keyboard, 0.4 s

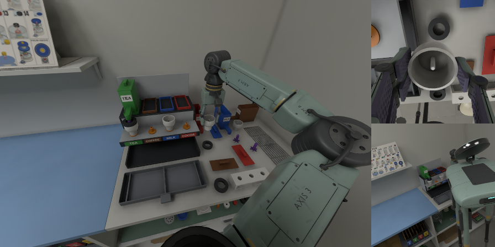R 111 341 469, 0 100 0, 99 0 10, 56. Base. Head 13 38. Camera 547, 0 62 79, 100 0 0

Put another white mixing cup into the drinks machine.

> a86 r33 w12 q5 x6
